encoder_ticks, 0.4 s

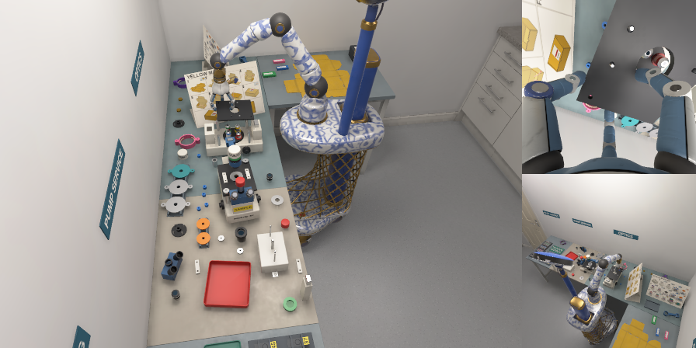R joints 23 28 14 100 -9 53 -93, 515 -98 1016, 0 -1 -100, 4 100 -1, 75, tips 0 -44 146, 42 24 147, -38 23 146. Torso joints 592. Base. Camera 507 1347 2093, -9 -66 -75, -99 13 0
2307,2363,2207,3191,1947,2650,992,75,0,-44,146,42,24,147,-38,23,146,592,0,0,2048

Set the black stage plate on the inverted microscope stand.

2249,2407,2216,3188,1932,2613,1039,60,1,-27,142,13,9,138,-15,14,141,592,0,0,2048
